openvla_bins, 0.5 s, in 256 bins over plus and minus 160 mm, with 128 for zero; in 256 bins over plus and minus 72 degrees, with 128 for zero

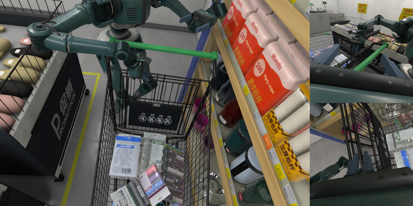R -39 -128 907, 46 41 78, -9 90 -42, 14. L 170 -379 878, -82 49 -31, -57 -62 54, 110. Camera 1601, 12 -61 -79

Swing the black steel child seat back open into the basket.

126 144 125 128 128 128 33 128 128 128 128 128 128 255
